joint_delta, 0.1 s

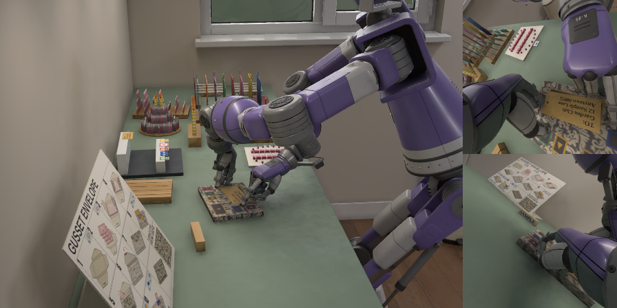R joints 81 7 -108 101 -11 -59 85, 379 196 1, 26 25 -93, 68 64 36, 0, tips 33 78 94, 29 110 121, 5 40 64, -10 38 59. L joints 92 48 -83 94 88 -61 -60, 491 162 42, 16 22 -96, 14 96 25, 40, tips 15 -20 124, 24 -74 126, 6 -74 125, -10 -40 66. Torso joints 414. Base. Camera 132 1612 730, 21 -90 -37, -98 -22 -1

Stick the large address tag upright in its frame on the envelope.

R502496497490517503493500t500500501i500489504m500500500r500500500 L519490485484531493456499t501500500i500500499m500499500r500499500
